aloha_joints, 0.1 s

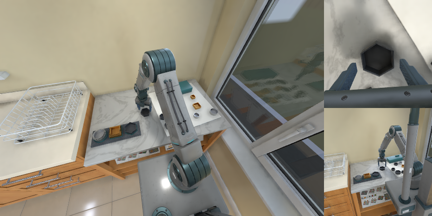R joints -10 41 5 103 -5 36 44, 561 118 58, 1 0 -100, -45 -89 -1, 83. Torso joints 549. Base. Head -15 51. Camera -3 130 735, 61 -17 -77, -26 -96 0
[-0.170, 0.713, 0.082, 1.804, -0.092, 0.620, 0.774, 0.76, 0.549, 0.000, 0.000, 0.000, -0.267, 0.883]

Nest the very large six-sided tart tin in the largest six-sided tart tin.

[-0.176, 0.752, 0.075, 1.804, -0.094, 0.580, 0.780, 0.76, 0.549, 0.000, 0.000, 0.000, -0.266, 0.882]
